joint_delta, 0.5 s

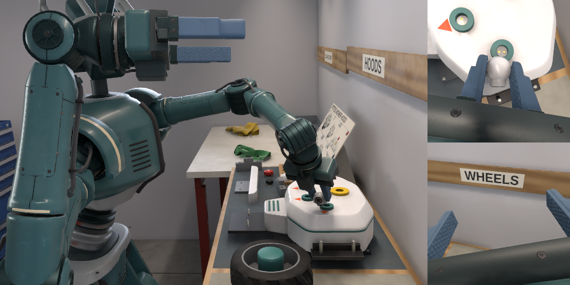R joints 41 68 34 122 -98 84 2, 374 -398 545, 97 22 -7, 23 -94 25, 110. L joints 101 -3 -106 68 -100 101 128, 537 27 172, 27 49 -82, 87 -50 -1, 28. Torso joints 425. Base. Camera 424 -925 550, -14 96 -24, 99 13 -7

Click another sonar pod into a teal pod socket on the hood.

L493521491488490486480472 B500500500
